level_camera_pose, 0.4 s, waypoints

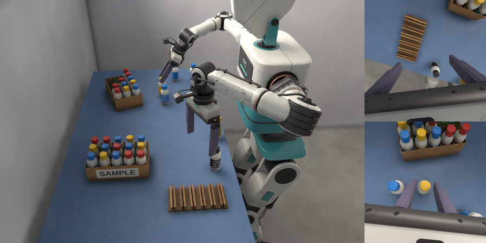R -106 808 1472, -50 87 -3, -7 0 100, 46. L 65 706 842, 0 100 0, -50 0 86, 128. Base. Camera 919, 0 60 80, 100 0 0
R474702618450587497493500600046 L516676461500600500450500586128 B500500500

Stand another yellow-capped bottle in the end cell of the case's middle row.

R474702618450587497493500600000
